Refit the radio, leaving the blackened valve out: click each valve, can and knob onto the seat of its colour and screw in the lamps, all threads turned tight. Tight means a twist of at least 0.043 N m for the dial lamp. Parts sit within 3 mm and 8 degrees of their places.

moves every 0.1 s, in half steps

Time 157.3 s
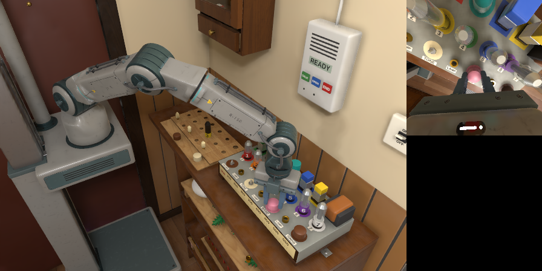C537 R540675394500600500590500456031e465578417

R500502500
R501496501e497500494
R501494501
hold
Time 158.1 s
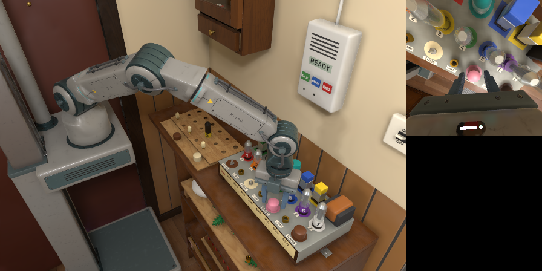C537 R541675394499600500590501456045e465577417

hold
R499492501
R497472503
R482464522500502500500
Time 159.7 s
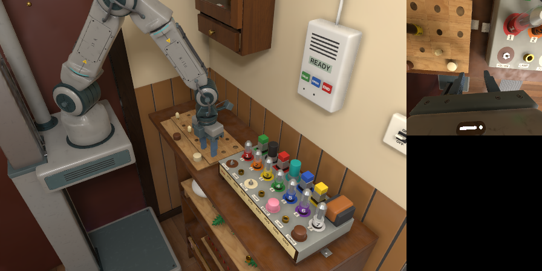C537 R493674454500600500560500420045e447540449

R432546589501524501500
R449554568501522501500
R471552540500516500500
R488536516500510500500
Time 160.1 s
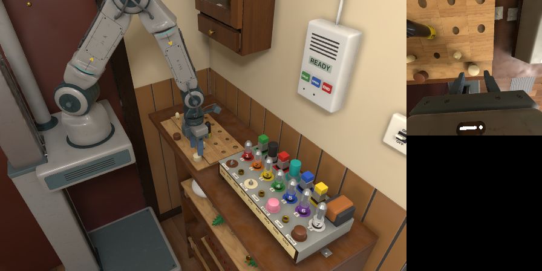C537 R484685467500600500548500412045e452542461

R496516504
hold
hold
hold
R501516499
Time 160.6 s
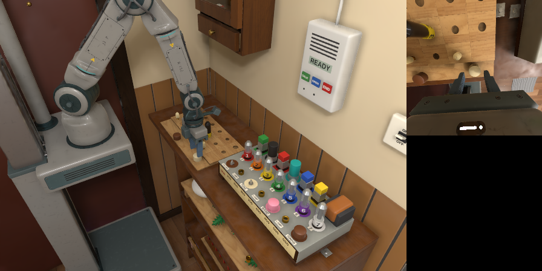C537 R484686467499600500548500412045e454544462

R501532499
R503536500
R501528499
R500516500
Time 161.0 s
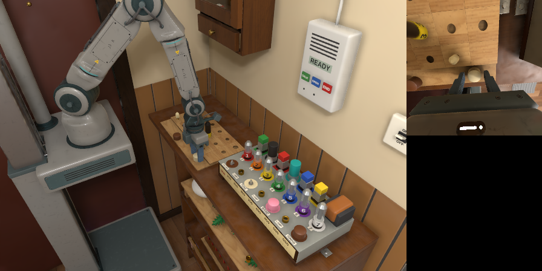C537 R484692467499600500548500412045e459549462

R500504500
hold
R500500500500500500460
R500500500500500500460
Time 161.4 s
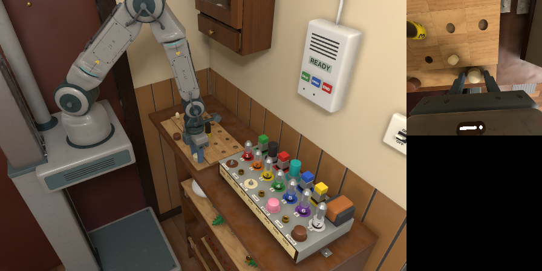C537 R484693467499600500548500412045e460549463

R500500500500500500461
hold
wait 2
R501480499
R505456493
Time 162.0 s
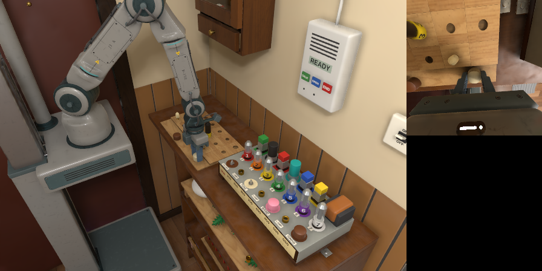C537 R484691466499600500548500412031e458548462

R521432475
R540422452
R561430431
R572448418
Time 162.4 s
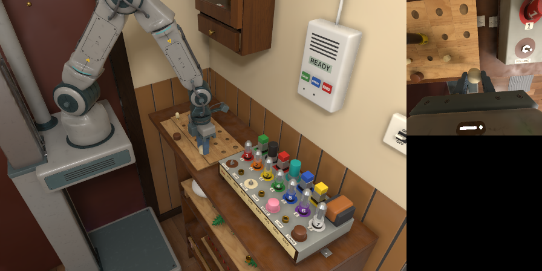C537 R492676457499600500548500412031e449541454

R579466412
R582476409e515526443
R582482406
R582486406
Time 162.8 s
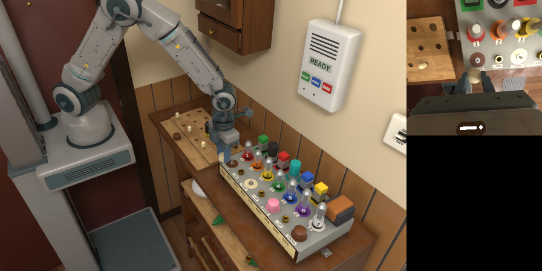C537 R510670438499600501548501412031e451545442

R582490409
R578496413
R558504433
R537510458
